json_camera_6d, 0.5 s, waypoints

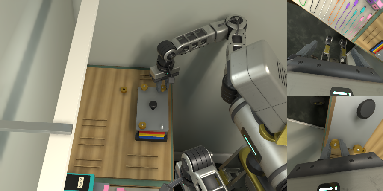R 79 -33 1585, -4 65 76, -90 31 -31, 27. L 123 295 1104, -4 64 76, -31 -73 60, 110. Base. Camera 2103, 4 -65 -76
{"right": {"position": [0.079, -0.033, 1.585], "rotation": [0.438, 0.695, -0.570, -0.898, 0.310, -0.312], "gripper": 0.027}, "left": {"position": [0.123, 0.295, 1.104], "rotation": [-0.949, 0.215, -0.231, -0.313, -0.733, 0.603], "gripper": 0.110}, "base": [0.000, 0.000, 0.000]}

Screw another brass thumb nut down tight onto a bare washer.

{"right": {"position": [0.079, -0.033, 1.585], "rotation": [-0.585, 0.604, -0.541, -0.810, -0.469, 0.353], "gripper": 0.000}, "left": {"position": [0.123, 0.295, 1.104], "rotation": [-0.949, 0.215, -0.231, -0.313, -0.733, 0.603], "gripper": 0.110}, "base": [0.000, 0.000, 0.000]}
